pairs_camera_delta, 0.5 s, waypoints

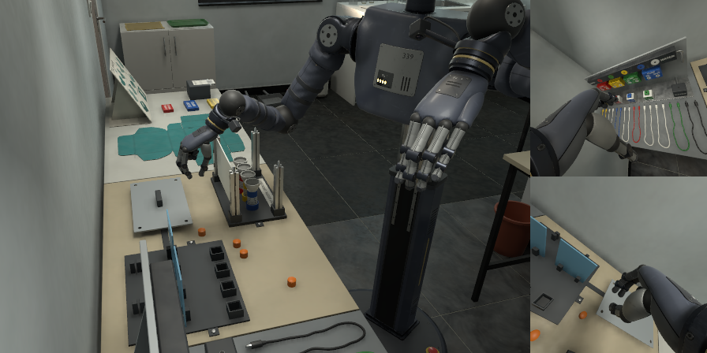R -197 -11 1320, -7 89 46, -95 9 -31, 18, tips 15 30 125, 24 64 125, 6 63 126, -10 40 66, -21 39 60. L 235 -19 690, -1 88 48, 70 -34 63, 96, tips 15 12 123, 21 -106 124, 4 -106 125, -13 -107 122, -28 -104 102. Base. Camera 1638, 1 -88 -48

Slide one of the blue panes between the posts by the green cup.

R: position x=-51 y=+107 z=-115 rotation rx=+1.2 ry=+3.0 rz=-2.3 grip=-1 thumb thumb_x=+0 thumb_y=+0 thumb_z=+0 index index_x=+0 index_y=+0 index_z=+0 middle middle_x=+0 middle_y=+0 middle_z=+0 ring ring_x=+0 ring_y=+0 ring_z=-1 little little_x=+0 little_y=+0 little_z=+0 | L: position x=+0 y=+0 z=+0 rotation rx=+0.1 ry=+0.0 rz=+0.0 | base forward=+0 left=+0 turn_left=+0.0
